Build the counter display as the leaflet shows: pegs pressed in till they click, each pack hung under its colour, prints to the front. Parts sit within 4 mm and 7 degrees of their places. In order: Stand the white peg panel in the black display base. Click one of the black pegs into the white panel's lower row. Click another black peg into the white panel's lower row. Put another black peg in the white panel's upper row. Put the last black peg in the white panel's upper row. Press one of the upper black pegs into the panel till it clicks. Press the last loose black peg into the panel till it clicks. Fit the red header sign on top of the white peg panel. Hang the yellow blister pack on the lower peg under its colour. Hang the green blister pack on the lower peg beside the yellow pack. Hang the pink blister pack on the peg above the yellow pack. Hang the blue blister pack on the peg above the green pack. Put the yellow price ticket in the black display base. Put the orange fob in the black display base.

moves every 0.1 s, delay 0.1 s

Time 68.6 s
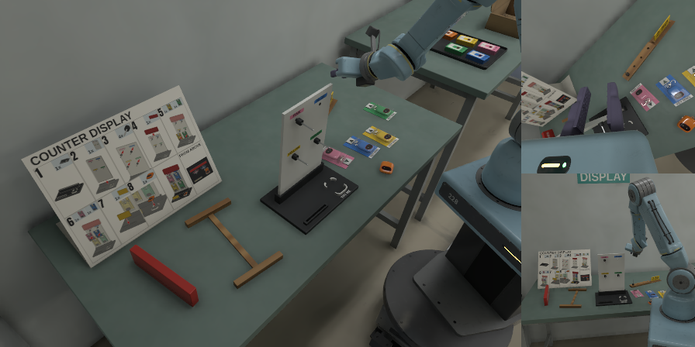C544 R554645492452563562588529538026e603547420

R499530524491500492500
R495533522490500491500
R490538521489499490500
R486542519487499490500
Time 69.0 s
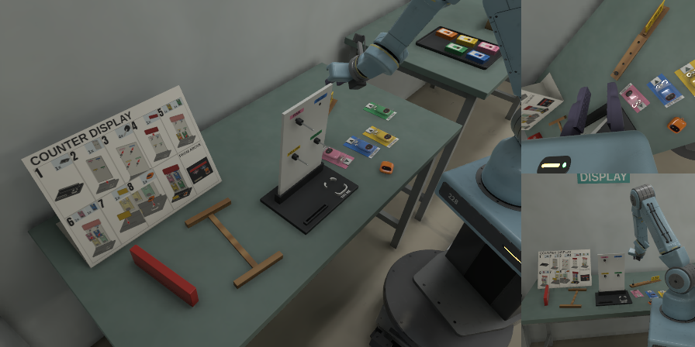C544 R552659502462577552591522535026e595553436

R482544516486499489500
R481543513486499488500
R482542509486499487500
R484542506486498487500e486533539
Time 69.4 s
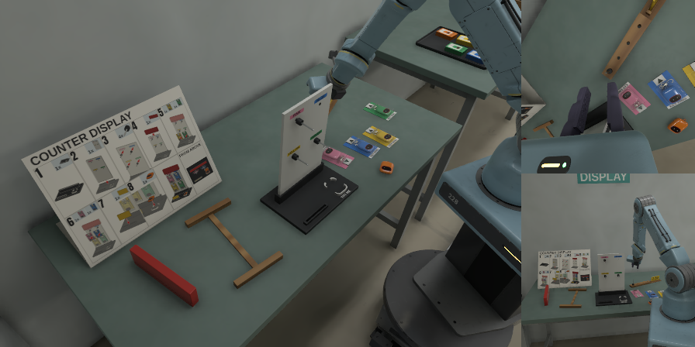C544 R544679508477591534594511532026e588565457

R489539502486498488500
R493536500487498489500
R498531500491499492500
R500524499495500495500
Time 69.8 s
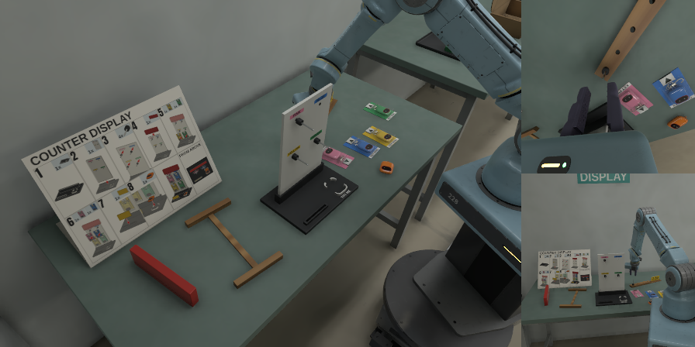C544 R540694509492598517594502533026e583579469

R500513499
hold
hold
hold
R500508500
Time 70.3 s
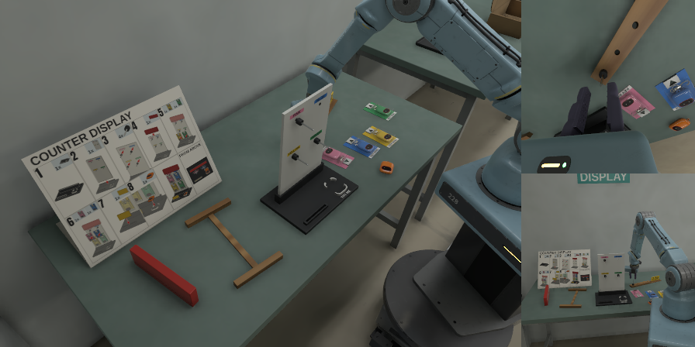C544 R540697508494599515594501533026e581582470

R500516500
R499524499501499500500
R499527499501499501496
R498523499
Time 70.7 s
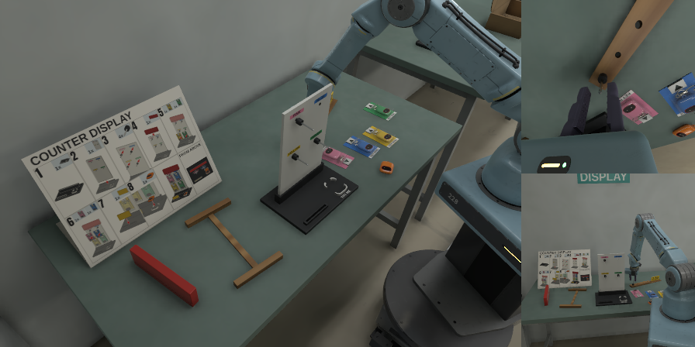C544 R540705508494599516594500534026e578588472

R498515500
R499507499
R499503499
hold
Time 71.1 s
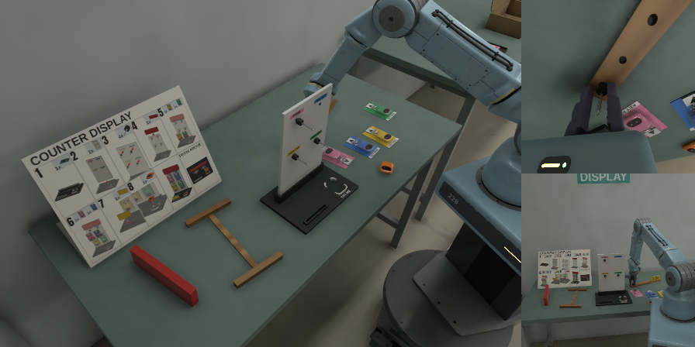C544 R539711508493598516594501534022e577591472

hold
R500500500500500500478
hold
R499500500
hold
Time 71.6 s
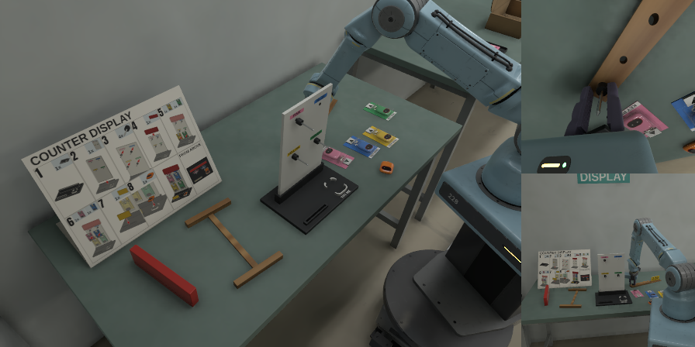C544 R539711508493598516594501534022e576592472

hold
hold
hold
hold
